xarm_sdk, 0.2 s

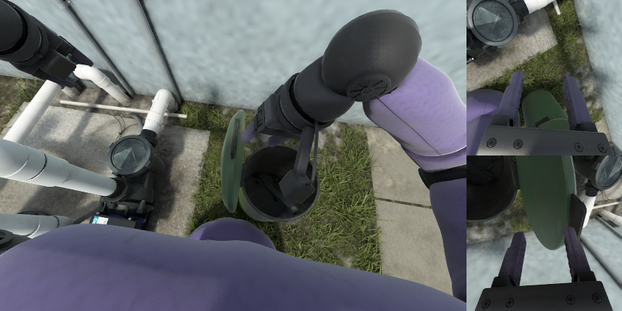R 339 -15 624, 1 35 -94, -15 93 34, 42. L 412 346 644, 37 18 -91, 82 -52 23, 44. Camera 196 10 900, 35 6 -93, 16 -99 0
right.set_servo_cartesian([339.0, -14.6, 623.6, 160.1, 3.5, -171.8])
right.set_gripper_position(520)
left.set_servo_cartesian([412.4, 345.8, 643.9, 165.5, -19.8, 62.8])
left.set_gripper_position(545)

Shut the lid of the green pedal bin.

right.set_servo_cartesian([343.0, 5.8, 652.8, 159.2, 1.9, -174.4])
left.set_servo_cartesian([412.4, 345.7, 643.8, 165.6, -19.8, 62.7])
